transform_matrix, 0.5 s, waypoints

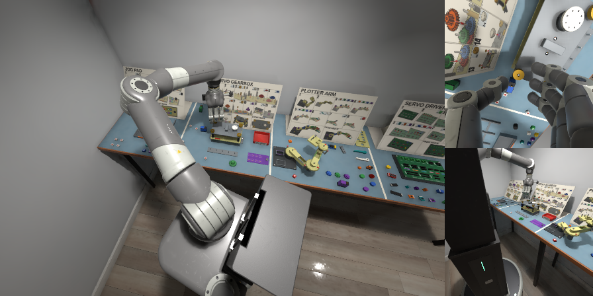R 327 -541 151, -2 3 -100, -57 82 4, 35, tips 0 -30 176, 30 29 178, 0 29 178, -30 29 178. Base. Head -64 56. Camera -29 92 874, 25 -50 -83, -90 -44 0
matrix: -0.819 -0.573 -0.021 0.327 -0.573 0.819 0.031 -0.541 0.000 0.037 -0.999 0.151; gripper: 0.035; thumb: 0.000 -0.030 0.176; index: 0.030 0.029 0.178; middle: 0.000 0.029 0.178; ring: -0.030 0.029 0.178
base: 0.000 0.000 0.000
head: -1.117 0.976

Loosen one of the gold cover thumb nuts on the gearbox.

matrix: -0.818 -0.574 -0.020 0.329 -0.575 0.818 0.030 -0.541 -0.001 0.036 -0.999 0.110; index: 0.030 0.028 0.178; middle: 0.000 0.028 0.178; ring: -0.030 0.028 0.178
